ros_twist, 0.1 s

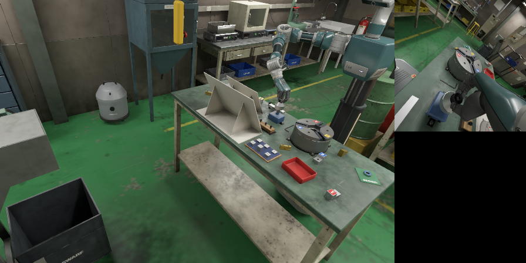R 460 -145 969, -1 0 -100, -8 100 0, 18, tips 21 29 124, 22 64 125, 6 59 124, -10 40 61, -21 40 55. Base. Camera 1560 752 1618, -41 -71 -58, -89 46 6

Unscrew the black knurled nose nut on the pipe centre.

twist: {linear: {x: -0.006, y: 0.001, z: -0.002}, angular: {x: 0.01, y: 0.00, z: 1.05}}
gripper: {position: 0.000}
thumb: {thumb_x: 0.000, thumb_y: 0.000, thumb_z: 0.000}
index: {index_x: 0.000, index_y: 0.000, index_z: 0.000}
middle: {middle_x: -0.001, middle_y: 0.015, middle_z: 0.014}
ring: {ring_x: 0.000, ring_y: 0.000, ring_z: 0.000}
little: {little_x: -0.002, little_y: 0.011, little_z: -0.014}
cmd_vel: {linear: {x: 0.000, y: 0.000}, angular: {z: 0.00}}
